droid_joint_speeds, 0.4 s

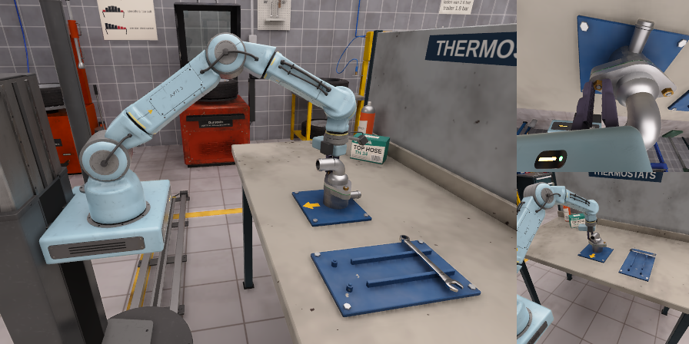R joints -6 49 -19 73 -3 73 124, 682 -46 96, 0 1 -100, 35 -94 -1, 12. Torso joints 497. Base. Camera 312 -816 440, 17 90 -39, 98 -19 0

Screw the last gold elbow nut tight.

[-0.21, 0.06, -0.41, 0.04, 0.33, 0.08, 1.22, 1.00, 0.000, 0.000, 0.000, 0.000]
